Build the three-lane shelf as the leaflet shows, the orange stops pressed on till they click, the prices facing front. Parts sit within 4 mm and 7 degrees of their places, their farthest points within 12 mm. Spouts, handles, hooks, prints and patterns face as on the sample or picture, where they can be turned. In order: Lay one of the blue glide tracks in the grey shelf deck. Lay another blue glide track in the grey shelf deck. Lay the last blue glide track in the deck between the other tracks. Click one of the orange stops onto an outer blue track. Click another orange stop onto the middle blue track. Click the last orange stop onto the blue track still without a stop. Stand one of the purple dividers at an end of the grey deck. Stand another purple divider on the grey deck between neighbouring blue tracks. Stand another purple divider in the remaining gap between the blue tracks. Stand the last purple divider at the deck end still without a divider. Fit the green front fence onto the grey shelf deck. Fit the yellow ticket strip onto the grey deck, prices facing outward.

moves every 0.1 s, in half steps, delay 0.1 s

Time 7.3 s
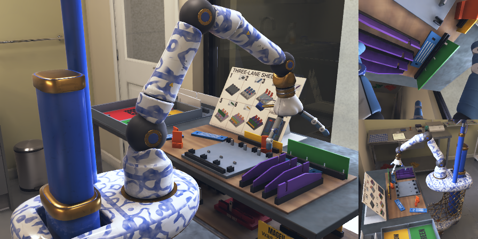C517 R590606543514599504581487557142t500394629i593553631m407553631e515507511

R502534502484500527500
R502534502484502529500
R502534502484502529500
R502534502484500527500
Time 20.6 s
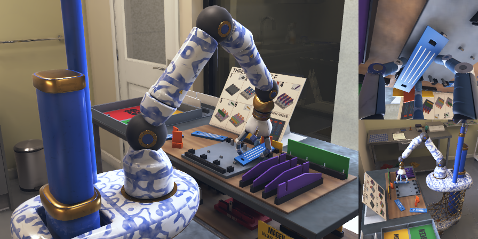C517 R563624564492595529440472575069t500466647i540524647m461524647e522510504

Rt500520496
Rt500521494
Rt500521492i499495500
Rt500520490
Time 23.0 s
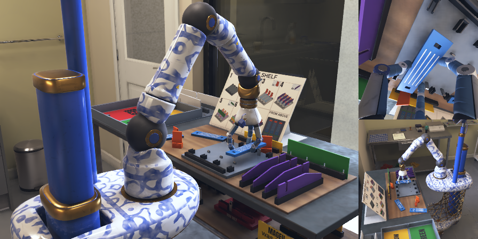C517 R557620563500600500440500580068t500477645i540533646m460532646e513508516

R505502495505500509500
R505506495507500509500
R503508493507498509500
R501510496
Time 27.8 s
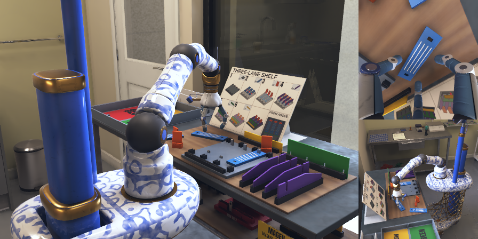C517 R531624637498600499557502582077t500453647i541523647m460523647e503541564

hold
R500504500
hold
hold
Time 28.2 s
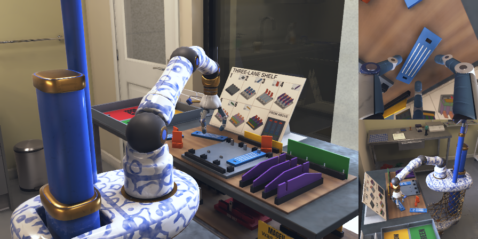C517 R530625637499600499557501582077t500453647i541523647m460523647e503542564

hold
R502506500500502498500
R504514499
R504524501502500498500
R502530502502500498500
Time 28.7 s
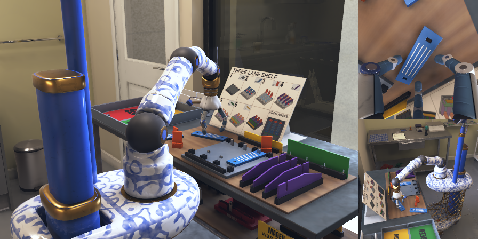C517 R531627637499600499558501582077t500453647i541523647m460523647e503543564

R500524500
R500516500
hold
R500504498
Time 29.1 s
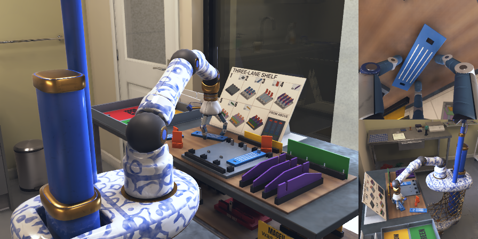C517 R531632637500600500558500582077t500453647i541523646m460523647e503544565

Ri499500500
hold
Rt500510500
Rt500517500
Rt500515500i499499500
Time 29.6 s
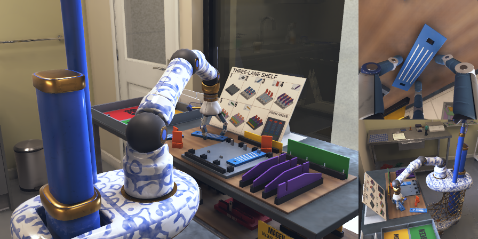C517 R531632637500600500558500582074t500459647i541524646m460524646e503544565

R502504502t500512500
hold
hold
hold
hold
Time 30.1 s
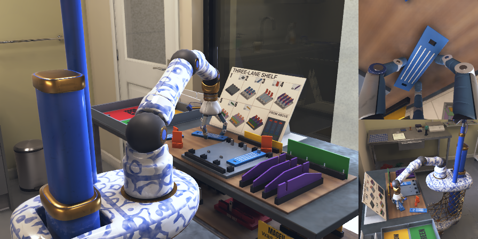C517 R531631637500600499558501582070t500464648i540524647m460524647e503544565

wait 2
Rt500518497
Rt500521495
Rt500523494
Rt500524492
Rt500524490
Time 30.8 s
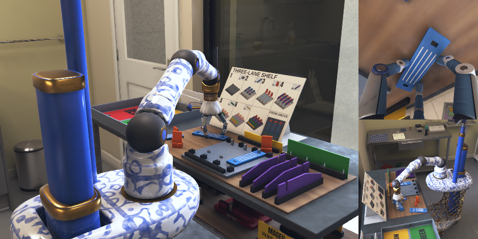C517 R531631637500600499558501582068t500471648i540528646m460528647e503544565

Rt500524489
Rt500523488
hold
hold
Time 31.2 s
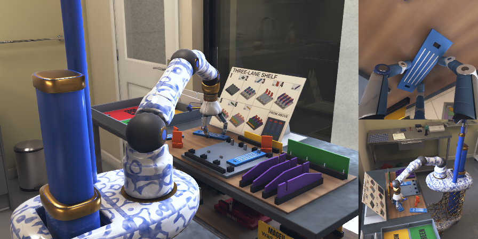C517 R531632637500600500558500582068t500476646i540532646m459532646e503544565

hold
R502498502
R502492500
R501478494502494500500
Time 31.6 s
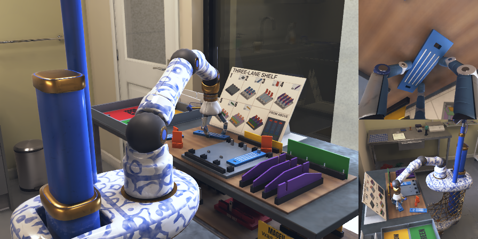C517 R531631637500600500558500582069t500477645i540533646m459533646e503544565

R502466484504488497500
R504460469509478495500
R506462455513466492500
R508466440515456490500
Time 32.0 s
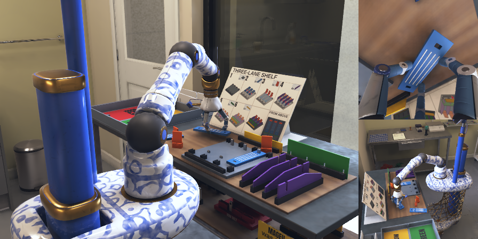C517 R532625634502600504549496587069t500478644i541534646m459534646e503535560

R506472432514450488500
R508476430512448484500
R508480430506448485500
R508482430497450490500
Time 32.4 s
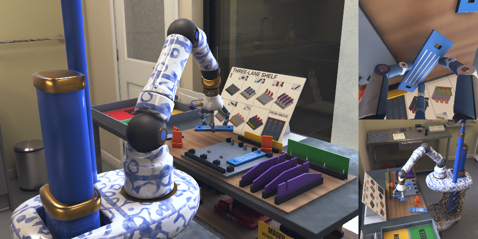C517 R534618618509598518508481598069t500478644i541534646m459534646e502514540

R510486432487448494500
R511488434482448499500
R509492436478450501500
R509496438476452503500
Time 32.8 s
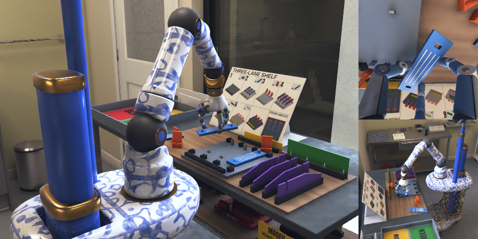C517 R536615603506599513469490595069t500478644i541534646m459534646e504510531

R508502444479456507500
R506512459485466506500
R504520473491478505500
R502520488494490503500
